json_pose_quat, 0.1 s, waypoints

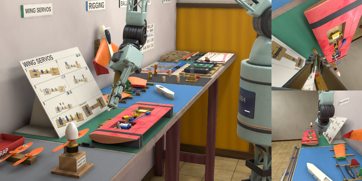R 743 13 71, 44 55 -71, -37 83 41, 4. Base. Camera 1166 1566 504, -31 -92 -23, -95 31 0
{"arm": {"position": [0.743, 0.013, 0.071], "rotation": [0.277, -0.125, 0.916, 0.261], "gripper": 0.004}, "base": [0.000, 0.000, 0.000]}

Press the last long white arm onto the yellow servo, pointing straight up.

{"arm": {"position": [0.724, 0.014, 0.086], "rotation": [0.209, 0.086, 0.920, 0.320], "gripper": 0.000}, "base": [0.000, 0.000, 0.001]}
